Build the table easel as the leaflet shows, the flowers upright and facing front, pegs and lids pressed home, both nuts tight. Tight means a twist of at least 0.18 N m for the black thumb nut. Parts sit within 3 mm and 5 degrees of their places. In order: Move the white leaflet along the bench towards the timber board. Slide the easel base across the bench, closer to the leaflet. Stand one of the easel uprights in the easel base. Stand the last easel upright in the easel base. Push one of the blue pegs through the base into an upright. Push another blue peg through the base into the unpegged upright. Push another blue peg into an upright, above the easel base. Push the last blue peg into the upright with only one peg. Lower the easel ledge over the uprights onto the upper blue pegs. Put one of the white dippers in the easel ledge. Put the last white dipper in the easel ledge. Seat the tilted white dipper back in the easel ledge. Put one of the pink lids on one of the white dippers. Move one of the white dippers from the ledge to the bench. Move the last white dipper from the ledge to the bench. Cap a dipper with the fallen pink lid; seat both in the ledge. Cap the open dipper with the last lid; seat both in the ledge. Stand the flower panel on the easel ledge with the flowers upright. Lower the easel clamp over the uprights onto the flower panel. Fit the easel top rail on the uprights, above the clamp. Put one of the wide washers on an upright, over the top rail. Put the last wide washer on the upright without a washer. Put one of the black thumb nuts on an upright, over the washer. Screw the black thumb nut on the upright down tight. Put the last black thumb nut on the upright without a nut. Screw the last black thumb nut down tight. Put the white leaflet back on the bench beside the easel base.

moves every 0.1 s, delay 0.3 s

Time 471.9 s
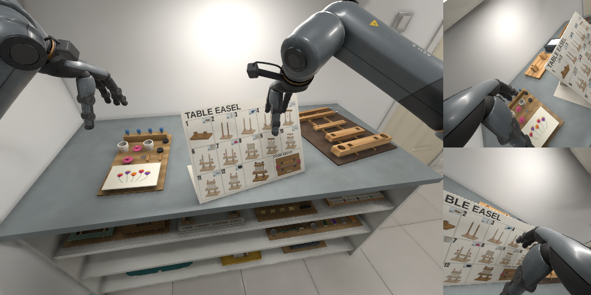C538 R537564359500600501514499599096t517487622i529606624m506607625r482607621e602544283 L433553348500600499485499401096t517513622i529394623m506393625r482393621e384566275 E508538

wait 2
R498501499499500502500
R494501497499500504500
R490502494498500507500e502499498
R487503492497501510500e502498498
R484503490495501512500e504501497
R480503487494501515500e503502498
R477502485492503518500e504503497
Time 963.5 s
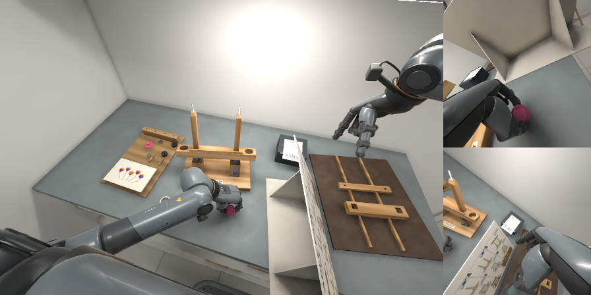C549 R582586326479589459520545587071t517487622i529603624m506544575r487540567e621521240 L510665315504600496403503476012t517475623i525438624m506455563r486457556e412612263 E517549

hold
hold
hold
hold
hold
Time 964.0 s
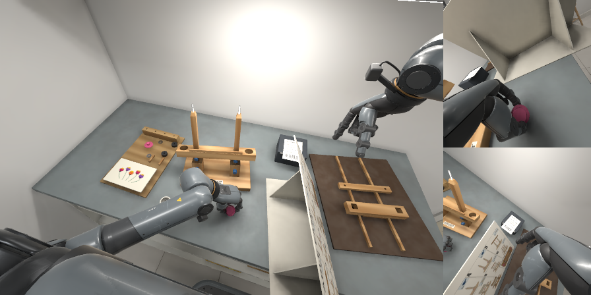C549 R582586326479589459520545587071t517487622i529603624m506544575r487540567e621521240 L510665316504600496403503476012t516475623i525438624m506455563r486457556e412612263 E517549

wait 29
Lt502494499i500506498
Lt501498500i500502499
Lt500501500i500499500
Lt500501500i500499500
Lt500502500i500498500
Lt500502500i500498500
Lt500505500i500494500m500500501r500501501
Lt500510500i501487500m500501506r500501505
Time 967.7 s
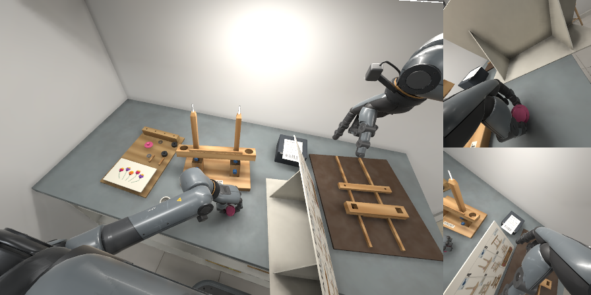C549 R582586326479589459520545587071t517487622i529603624m506544575r487540567e621521240 L510665315504600496403503476014t516476623i525437624m506455563r486457556e412612263 E517549

Lt500513500i501484500m500500507r500503506
Lt500508500m500500506r500502507
Lm500500506r500501505
Lr500500504
Lm500500503
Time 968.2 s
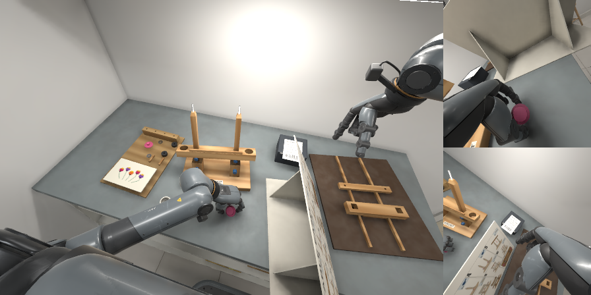C549 R582586326479589459520545587071t517487622i529603624m506544575r487540567e621521240 L510665315504600496403503476029t516486624i526424625m506456568r487459560e412612263 E517549

Lt501500500m500500502
Lr500500501
hold
hold
hold
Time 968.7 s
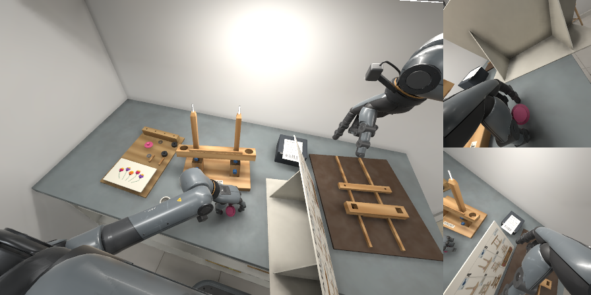C549 R582586326479589459520545587071t517487622i529603624m506544575r487540567e621521240 L510665315504600496403503476036t516490623i527419624m506456574r487460566e412612263 E517549

hold
hold
L500498500
L500495500
L500490500
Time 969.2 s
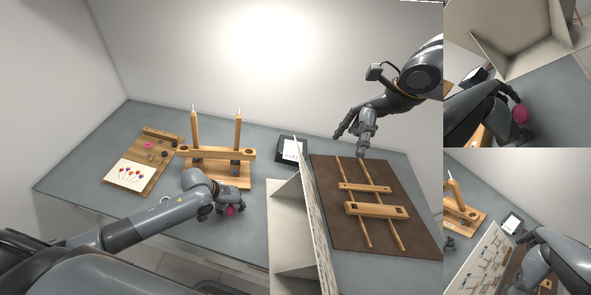C549 R582586326479589459520545587071t517487622i529603624m506544575r487540567e621521240 L510665315504600496403503476035t517490623i527419624m506456575r487460567e412612263 E517549

L499485500
L497478503497500500500
L493473507494500500500t500497500i500503500
L489466513489499501500t500492500i499508500
L488462517485498503500t500488500i499512500
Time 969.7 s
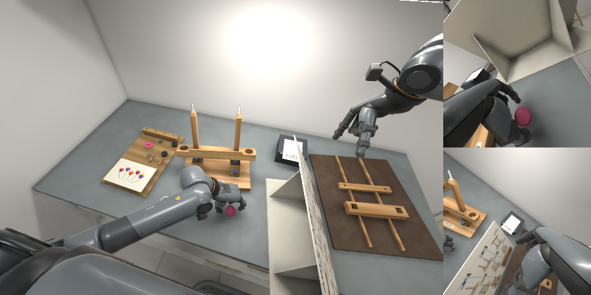C549 R582586326479589459520545587071t517487622i529603624m506544575r487540567e621521240 L510661316504600496403503476035t517490623i527419624m506456575r487460567e411611264 E517549

L491460518484496508500t500489500i499511500
L496460516485493512500t500491500i499509500
L504467512489491516500t500497500i500503500
L512477507494490519500t500498500i500503500
L517490502499489520500t500501500i500499500
